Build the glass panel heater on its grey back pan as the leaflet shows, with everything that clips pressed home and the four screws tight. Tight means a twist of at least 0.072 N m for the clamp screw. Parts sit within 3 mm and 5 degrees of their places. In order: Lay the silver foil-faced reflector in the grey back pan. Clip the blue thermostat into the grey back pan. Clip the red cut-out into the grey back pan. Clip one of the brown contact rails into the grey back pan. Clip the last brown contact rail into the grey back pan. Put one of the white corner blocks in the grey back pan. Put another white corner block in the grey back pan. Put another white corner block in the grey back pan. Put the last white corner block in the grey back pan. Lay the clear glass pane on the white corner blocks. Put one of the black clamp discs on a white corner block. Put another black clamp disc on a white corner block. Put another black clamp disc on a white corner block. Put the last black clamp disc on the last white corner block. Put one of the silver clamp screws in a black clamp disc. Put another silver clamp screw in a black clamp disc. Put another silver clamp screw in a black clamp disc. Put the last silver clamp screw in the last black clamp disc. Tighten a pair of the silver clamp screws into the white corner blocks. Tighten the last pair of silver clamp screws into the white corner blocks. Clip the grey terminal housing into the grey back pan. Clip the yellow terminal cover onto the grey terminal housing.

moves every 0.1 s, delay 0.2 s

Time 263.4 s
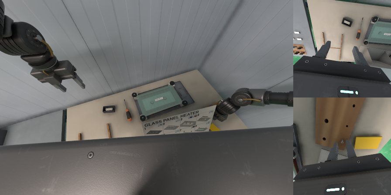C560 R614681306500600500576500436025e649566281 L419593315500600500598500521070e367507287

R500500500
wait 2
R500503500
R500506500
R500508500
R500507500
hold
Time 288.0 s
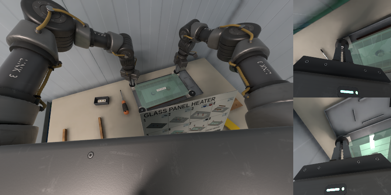C560 R560643390500600500501500400008e581554336 L475643359500600500587501451008e433538330

R500500500500559500500e500500500 L500499500500558500500e498501500
R500500500500559500500 L500499500500559500500e499500500
R500500500500558500500e500501500 L500499500500559500500e500499500
R500500500500559500500e500500500 L500499500500559500500e498499500
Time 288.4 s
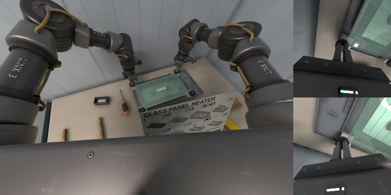C560 R560643390500600500431500427008e581554336 L475643359500600501529501404008e432538330

R500500500500556500500 L500499500500556500500e500499500
R500500500500538500500 L500499500500538500500
hold
R500500500500504500500
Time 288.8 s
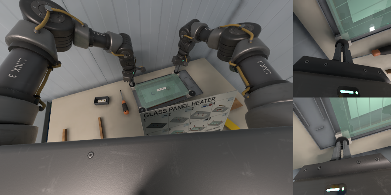C560 R560643390500600500401500488008e581555336 L475643359500600501461501408008e432538330

hold
hold
hold
R500500500500498500510 L500499500500499500510
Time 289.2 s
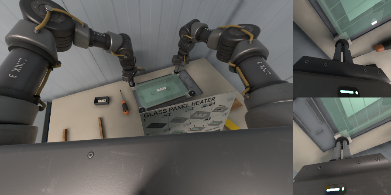C560 R560643390500600500400500491008e581556336 L475643359500600501458501409008e432538330

R500500500500494500500 L500499500500494500509
R500500500500475500500 L500499500500475500500
R500500500500454500500e499489501 L500499500500454500500
R499500500500440500500 L500500500500440500500
R500500500500437500500 L499501500500437500500
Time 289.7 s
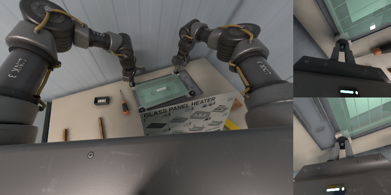C560 R560643390500600500407500463018e581554336 L475643359500600501486501401017e431540330

R500500500500436500500 L499500500500436500500
R500500500500435500500 L500500499500436500500
R500500499500436500500 L501500500500436500500
R500500499500436500500e499496500 L500500500500436500500e496512499
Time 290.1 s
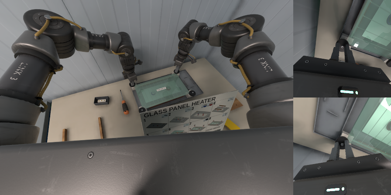C560 R560643390500600500465500406018e580549336 L475642359500600501563500423017e428546331

R500500500500436500500e500500500 L500501500500436500500e500505501
R500500501500437500500e500502500 L500500500500437500500e502499501
R500500500500436500500e500502500 L501500499500437500500e501499501
R500500500500437500500 L500499500500437500500e500498501
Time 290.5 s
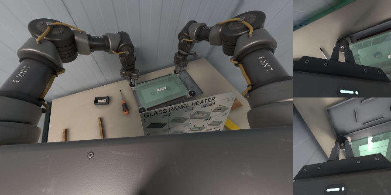C560 R560643390500600500547500412018e580548336 L475643359500600500600500496017e428549331

R500500500500437500500e500499501 L499500500500437500500
R500500500500437500500e501501500 L499500500500437500500e501501501
R500500500500437500500e502503500 L500501499500437500500e501501501
R500500500500436500500e501500500 L501499500500436500500e502497501
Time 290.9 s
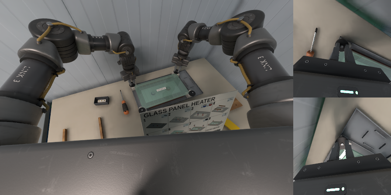C560 R560643390500600500597500474018e579548336 L475643359500600500571500571017e427550331

R500500499500436500500e501500500 L501500499500436500500e501498501
R500500499500437500500e501500500 L500499500500437500500e500501500
R500500500500437500500e501500500 L499500500500437500500e500501501
R500500500500436500500e500499500 L499500500500436500500e498502500
